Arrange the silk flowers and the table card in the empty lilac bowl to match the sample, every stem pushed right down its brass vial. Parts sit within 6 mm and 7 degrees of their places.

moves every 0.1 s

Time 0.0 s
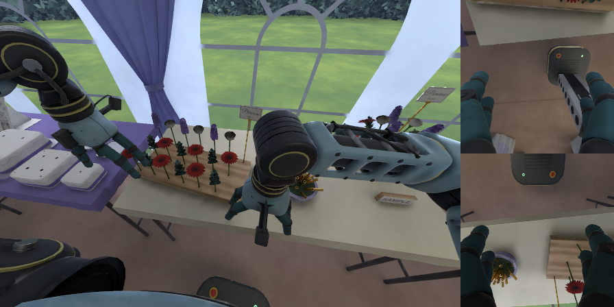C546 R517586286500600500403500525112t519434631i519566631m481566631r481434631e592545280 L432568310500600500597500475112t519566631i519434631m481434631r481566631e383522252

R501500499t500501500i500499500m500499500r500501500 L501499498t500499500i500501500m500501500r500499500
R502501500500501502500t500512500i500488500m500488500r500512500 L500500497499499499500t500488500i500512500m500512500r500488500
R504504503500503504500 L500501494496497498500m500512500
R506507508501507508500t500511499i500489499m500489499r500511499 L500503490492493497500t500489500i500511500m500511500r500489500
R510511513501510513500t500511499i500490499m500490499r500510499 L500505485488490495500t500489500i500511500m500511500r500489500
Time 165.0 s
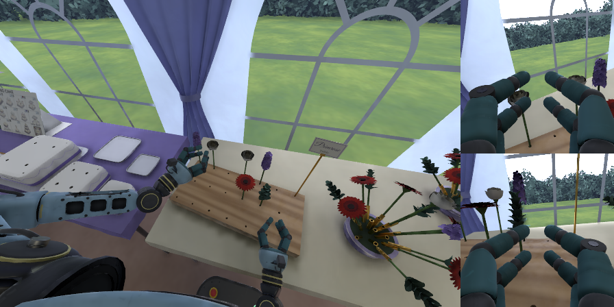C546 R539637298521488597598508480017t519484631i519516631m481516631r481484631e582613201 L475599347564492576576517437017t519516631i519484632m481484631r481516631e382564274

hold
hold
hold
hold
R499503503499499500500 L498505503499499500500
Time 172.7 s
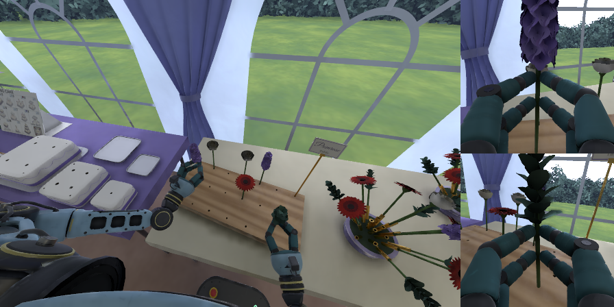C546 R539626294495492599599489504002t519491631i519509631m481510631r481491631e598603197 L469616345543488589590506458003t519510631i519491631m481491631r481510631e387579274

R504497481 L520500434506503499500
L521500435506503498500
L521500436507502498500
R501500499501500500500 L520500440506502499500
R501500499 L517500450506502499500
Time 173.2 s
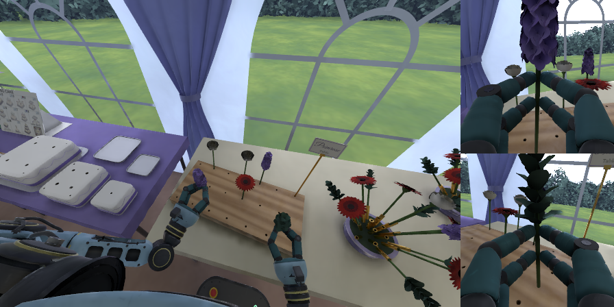C546 R540626291493490599599487506002t519491631i519509631m481510631r481491631e601600196 L477616320545480587589509456003t519510631i519491631m481491631r481510631e388584269

L512500463
L508500478
L504500489
hold
hold
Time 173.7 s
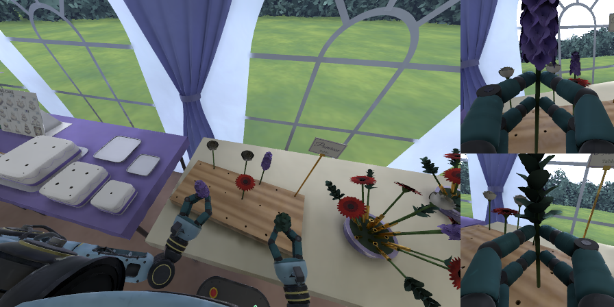C546 R540626291493490599599487506002t519491631i519509631m481510631r481491631e601600196 L479616313546477586589509455003t519510631i519491631m481491631r481510631e389588266

hold
hold
Li500505498m500504499
hold
R500500500
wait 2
B500499497
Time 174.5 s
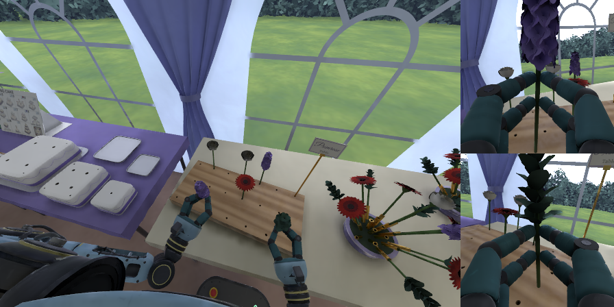C546 R540626291493490599599487506002t519491631i519509631m481510631r481491631e601600196 L479616313546477586589509455003t519510631i519491631m481491631r481510631e389588266

B499495487
R500500499 B497489472
B495483457
B494478445
B493474436
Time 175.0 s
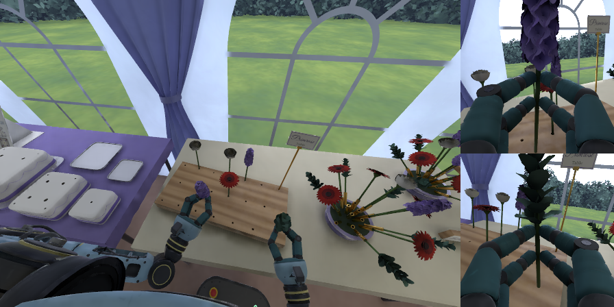C546 R540626291493490599599487506002t519491631i519509631m481510631r481491631e601600195 L480616313546477586589509455003t519510631i519491631m481491631r481510631e390588266

B492472429
B492471426
B492471426
B492472430
B493475436
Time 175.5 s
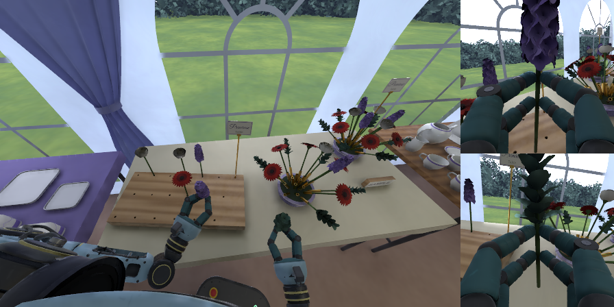C546 R540626291493490599599487506002t519491631i519509631m481510631r481491631e600600196 L479616313546477586589509455003t519510631i519491631m481491631r481510631e389588266

B494478445
B495483456
B497488470
B499494485
hold
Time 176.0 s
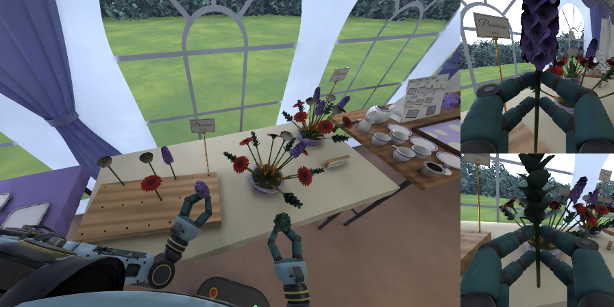C545 R540626291493490599599488506002t519491631i519509631m481510631r481491631e600600196 L479616313546477586589509455003t519510631i519491631m481491631r481510631e389588267

hold
hold
hold
hold
hold
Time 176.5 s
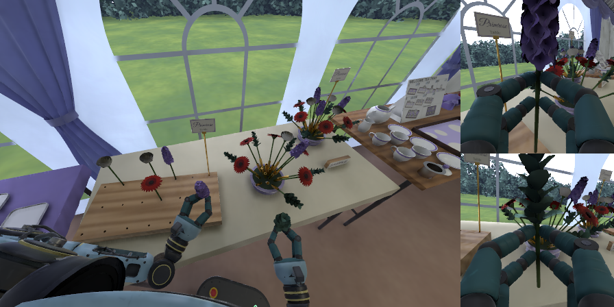C546 R540626291493490599599487506002t519491631i519509631m481510631r481491631e601600196 L479616313546477586589509455003t519510631i519491631m481491631r481510631e389588266

hold
R498501504501499498500 L503493504500499500500
R495504510502497495500 L508485510499497501500
R491507518504494490500 L518472519498494501500
R487511526506492485500 L528462526496491501500
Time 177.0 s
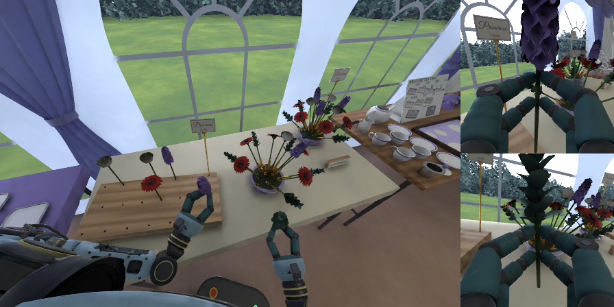C545 R539627293490488599598483508002t519491631i519509631m481510631r481491631e600602198 L481612316544478587590509457003t519510631i519491631m481491631r481510631e390588267

R484513531508490483500 L539458529494489501500
R483514534508489481500 L547459530491489500500
R483514535508488481500 L553465528489490499500e555545515
R482513536508488481500 L556472526488491498500e566545517
R482511536508487481500i499496499m499496498r499505498 L556480525488492498500e571539517
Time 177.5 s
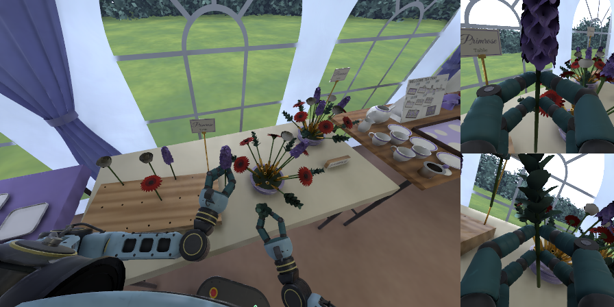C546 R532632306472482594589458518002t519491631i519509631m481510631r481491631e597607209 L499598328530488595595505471003t519510631i519491631m481491631r481510631e406603272

R481509537509487481500 L554487524488493498500e572531516
R480506537509487481500 L550493525488494498500
R479504537509487482500 L545497526488495497500
R479500537509487482500 L542501528488496497500
R480498535508487484500 L539504530489496497500
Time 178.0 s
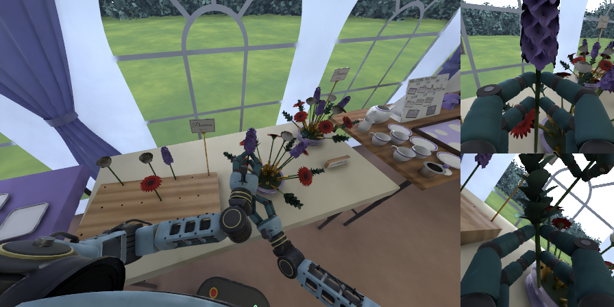C546 R523635321452480585572435525002t519491631i519510631m481510630r481492631e595609225 L518596338521503598598498479003t519510631i519491631m481491631r481510631e432612277

R484496529507489487500i499495498m499495498r499505498 L539507536489496497500
R488496521504492490500 L538509543488496497500e552492517
R493497512502495494500 L537511550488496497500e550487520
R496498505 L535512554488496497500e548482522
L530513554489496498500e544480521
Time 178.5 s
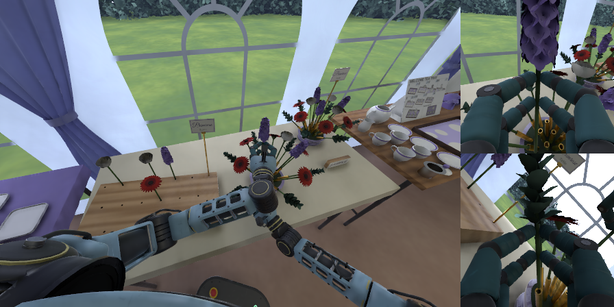C546 R518634329441481578560425527002t519491631i519509631m481510630r481492631e595607235 L533600356515517597599491486003t519510631i519491631m481491631r481510631e453610283

L524513553491496498500e539478519
L518512549492497498500e533478518
L514511544494498498500e527478516
L509509534495498499500
L505506524
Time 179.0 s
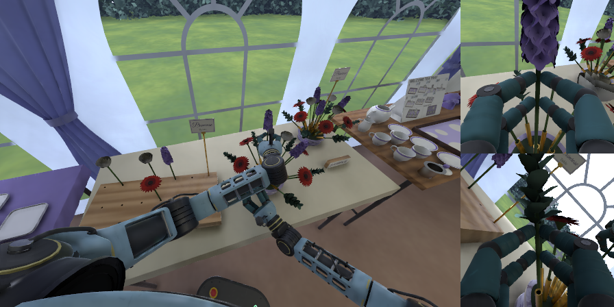C546 R518634329440482578560425528002t519491631i519509631m481510630r481492631e595607235 L541604375511527596599488492003t519510631i519491631m481491631r481510631e466601290

L502504513
hold
hold
hold
hold
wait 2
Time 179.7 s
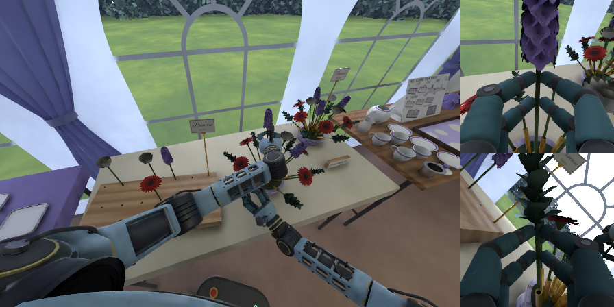C546 R518634329440482578560425528002t519491631i519509631m481510630r481492631e595607235 L542606378510528595599488493003t519510631i519491631m481491631r481510631e468599291

R498499499 L498499500
Ri499495498m499496498r499505498 L497499500
hold
hold
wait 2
R500501501501500501500 L499502498500500499500
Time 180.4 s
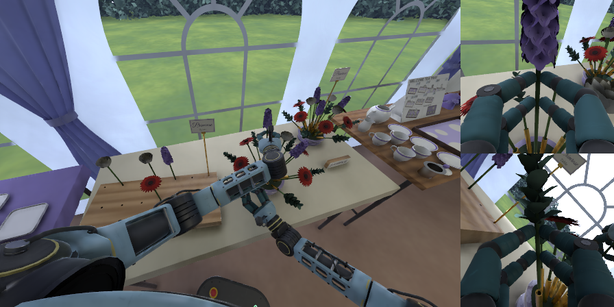C546 R518634329440482578560425528002t519491631i519509631m481510630r481492631e594607235 L541606378510528595599488493003t519510631i519491631m481491631r481510631e467600291

R502503503501499501500 L499505497
R503504504 L499507496
R503505504i499495498m499496499r499505498 L499507496
R503505503 L500506497501499500500
R503504503 L500506497
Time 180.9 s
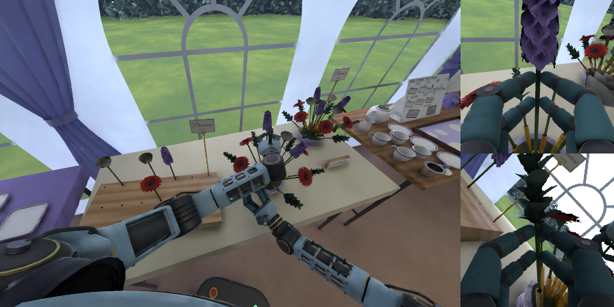C546 R519635331440480577560425528002t519491631i519509631m481511630r481492631e594607237 L541608377510528595599487493003t519510631i519491631m481491631r481510631e467600290

R504504503i499495498m499495498r499504498 L500506497
R504504504 L500507497500500500500
R505506505 L500509496
R506507507 L500511496
R507508508i499495498m499496499r499504499 L500514495
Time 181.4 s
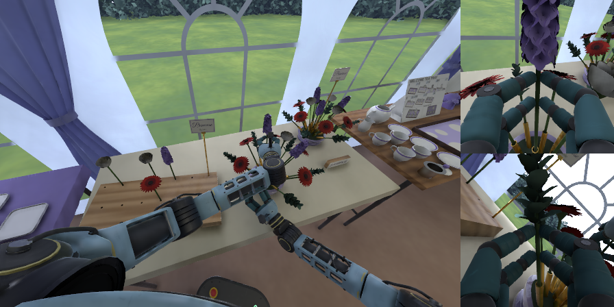C546 R521638333440480577560425528002t519491631i519509631m481510630r481492631e593607239 L542611377510528596599487493003t519510631i519491631m481491631r481510631e468601289

R508509509i499495498m499496499r499504499 L500516494i500504498m500505497r500496498
R509510510i499495497m499496498r499505498 L500517494
R509511509i499495498m499496498r499505498 L500516494
R508509509i499495498m499496498r499505498 L500514495
R506508507i499495498m499496498r499504498 L500512495
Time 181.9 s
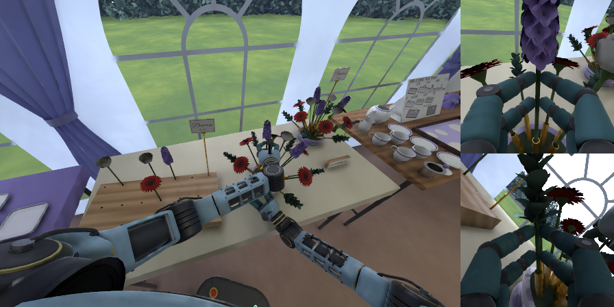C546 R525642336440480577560425528002t519491631i519509631m481510630r481492631e591607243 L542618375510528596599487493003t519510631i519492631m481491630r481510631e468602287

R504505504i499495498m499496499r499504498
R502502502i499495498m499496499r499504498
Ri499495498m499496499r499504498
Ri499495498m499495498r499504498
Ri499495498m499495498r499504498
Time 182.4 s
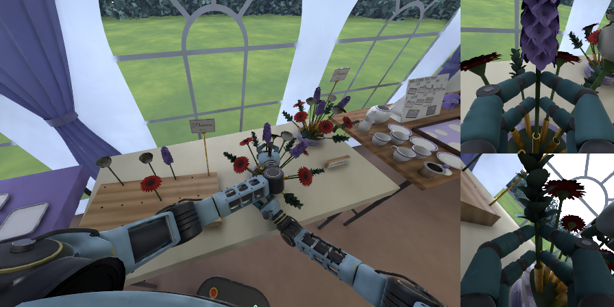C546 R526643338440480577560425528002t519491631i519509631m481510630r481492630e591607244 L542620374510528596599487493003t519510631i519492631m481491630r481510631e468603287

Ri499495498m499496498r499504498
Ri499495498m499496499r499504499
Ri499495498m499496499r499504499
Ri499495498m499496499r499504499
Ri499495498m499496498r499505498
Ri499496499m499496499r499504499 Li500503499m500503499r500497499
R500500499t500501500i500498500m500499500r500501500 L500500498t500499500i500501500m500501500r500499500
R501501498t500499500i500501500m500501500r500499500 L499499497t500501500i500499500m500499500r500501500
R503501495t500497500i500503500m500503500r500497500 L499499494t500503500i500497500m500497500r500503500
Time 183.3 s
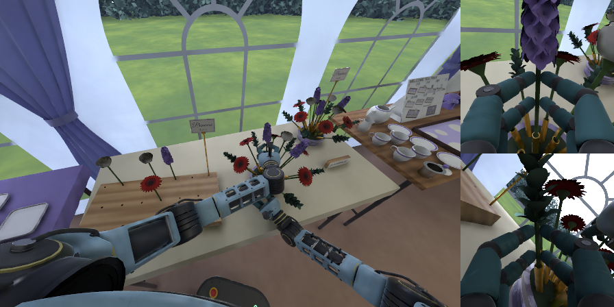C546 R526643338440480578560425528004t519490631i519510631m481511631r481491631e591607244 L542620374510528596599487493005t519511631i519490631m481490631r481511631e468603286

R506502492t500495500i500505500m500505500r500495500 L498497491t500505500i500495500m500496500r500505500
R509502485500501502500t500494500i500505500m500505500r500494500 L497494481501501500500i500495500m500496500e491507497
R513503479499503504500t500496500m500503500 L495491471502501500500i500496500m500497500e485511493
R513501471497507508500 L492488457503503500500i500497500m500497500r500502500e477517488
R513497465495511512500 L489485447505505500500e470520483
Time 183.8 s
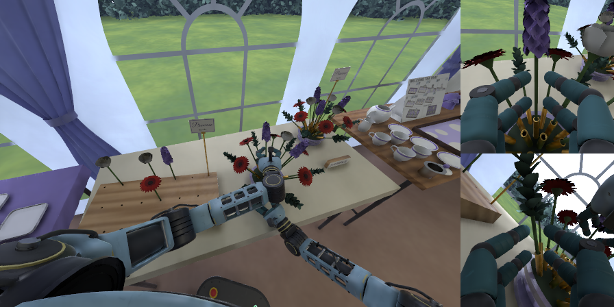C546 R531644331444479580565429526015t519484631i519516631m481516631r481485631e594607238 L541617364512526596599488491015t519516631i519485631m481485631r481515631e464606284

R510492458494514515500 L483484439506507500500e462521479
R508488454493515517500 L478484436507508501500e456519478
R505485451492516518500e504502450 L471486436507509501500e450516478
R503483451492517518500e501501451 L466488437507510501500e444513479
R501482452492518517500 L460491440507511501500e438507480
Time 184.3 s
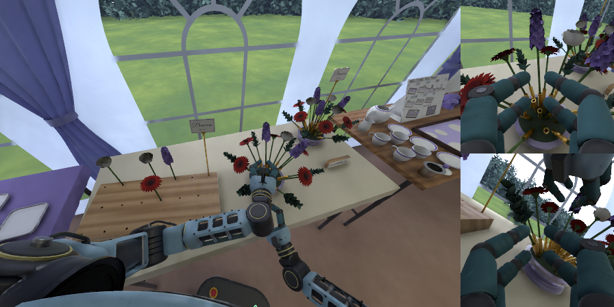C546 R534640315465478591582446519016t519484631i519516631m481516631r481484631e596608219 L533612342522519596597490479016t519516631i519484631m481484631r481516631e446614276

R500482453491518516500 L456494442508512501500e432501481
R500483456491518515500 L452498445508512501500e428493482
R499484459491518515500 L449502448508512501500
R499487467493515512500 L447507451508512502500
R499490476495511509500 L445512453508512502500
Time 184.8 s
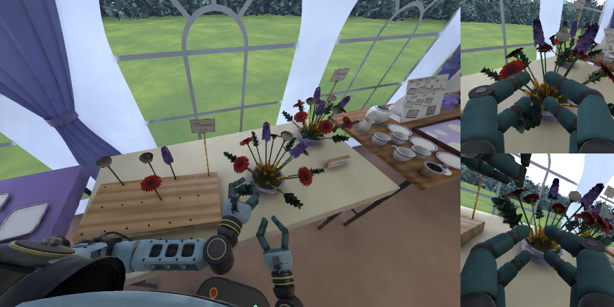C546 R535633298493486599594467502016t519484631i519516631m481516631r481484631e594608202 L513612319539509591592495461016t519516631i519484631m481484631r481516631e418611269

R500494485497507505500 L446517454508512501500
L447522456509512501500
R500499497 L450526457509512500500
L454528460509512500500
L463525466508510500500
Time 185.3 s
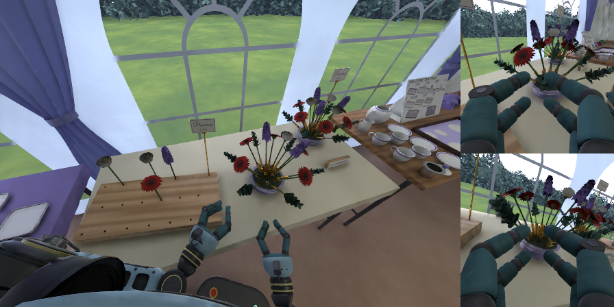C546 R535632295498488599595470498016t519484631i519516631m481516631r481484631e592608199 L494621302554499584584501446016t519516631i519484631m481484631r481516631e394595264

L473520475506508500500
L484513484
hold
hold
hold
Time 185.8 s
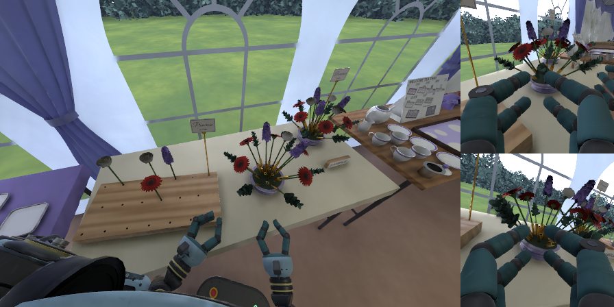C546 R535632295498488599595470498016t519484631i519516631m481516631r481484631e592608199 L488625297558496581581503442016t519516631i519484631m481484631r481516631e390591263

hold
hold
hold
hold
L501501500
R501500500
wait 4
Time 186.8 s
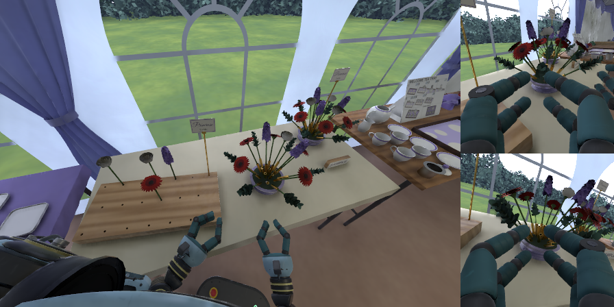C546 R535632295498488599595470498016t519484631i519516631m481516631r481484631e592608199 L488625297558496581581503442016t519516631i519484631m481484631r481516631e390591262

B501506504
B503518513
B506531523
B508543531
R495500502500500500500 B509552537
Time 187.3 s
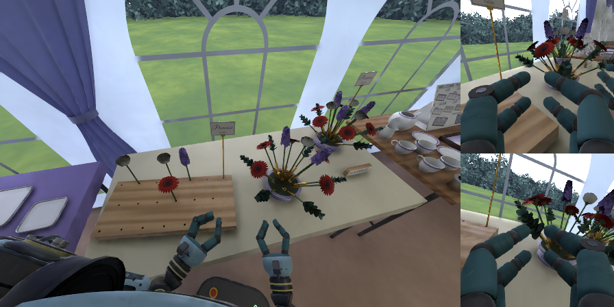C545 R534632295498488599595470498016t519484631i519516631m481516631r481484631e593608197 L488625297558496581582503442016t519516631i519484631m481484631r481516631e392591263

B509558542
B510560543
L501499498 B510558542
B509553539
B507545533
